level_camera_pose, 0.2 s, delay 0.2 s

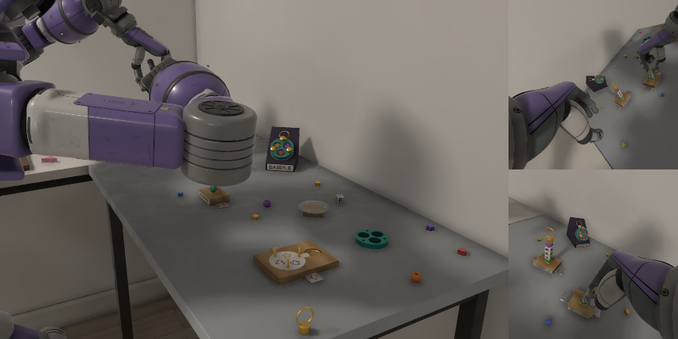R -82 340 968, -7 98 16, 89 -1 46, 4, tips 15 30 125, 16 56 126, 7 43 74, -10 40 66. L -239 213 1185, 0 100 0, -100 0 -10, 31, tips 15 -24 124, 24 -70 125, 7 -70 126, -10 -40 66. Base. Camera 1214, 0 34 94, 100 0 0
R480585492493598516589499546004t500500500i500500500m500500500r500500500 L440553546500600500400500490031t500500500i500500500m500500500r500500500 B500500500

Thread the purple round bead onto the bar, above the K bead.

R480585492492598516588499547000t502517495i503485494m500500495r500500495 Lt500501500
